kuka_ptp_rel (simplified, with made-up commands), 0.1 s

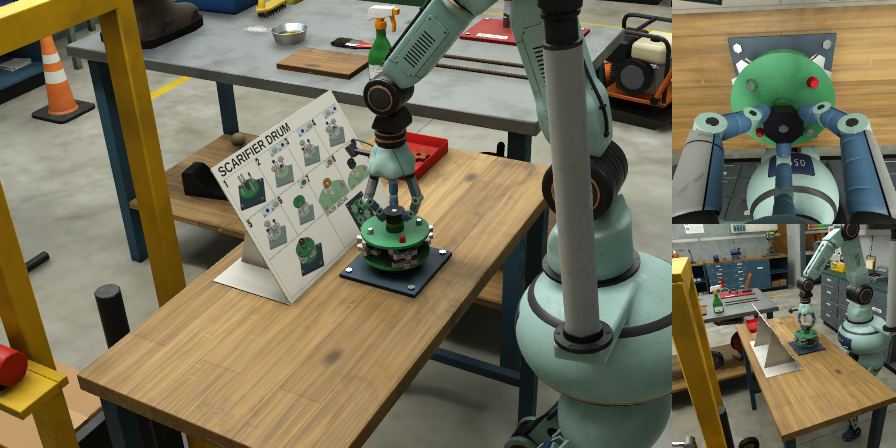R joints -1 5 129 0 38 125, 340 7 129, 0 0 -100, -55 -84 0, 34, tips 0 -24 146, 21 13 146, -23 13 146. Torso joints 278. Base. Camera -364 1314 975, 47 -73 -50, -86 -51 -7

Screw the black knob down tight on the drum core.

GRIP(19.4)
